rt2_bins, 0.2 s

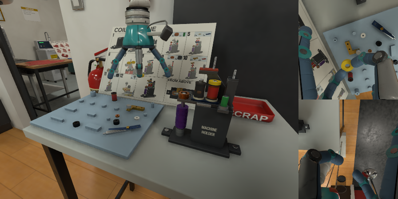R 403 -251 252, 0 0 -100, -69 -73 0, 27, tips 0 -20 111, 94 0 110, 0 20 111, -94 0 110. L 503 202 120, -1 -1 -100, -90 -44 2, 16, tips 0 15 111, 81 0 119, 0 -14 110, -82 0 119. Base. Head 22 24. Camera 162 35 216, 85 34 -41, 37 -93 0

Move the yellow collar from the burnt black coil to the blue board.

0 128 128 128 128 128 128 201 128 128 128 128 128 128 128 128 128 128 128 128 141 157 104 128 127 110 253 128 128 128 129 128 128 128 128 128 128 128 128 128 128 128 128 128
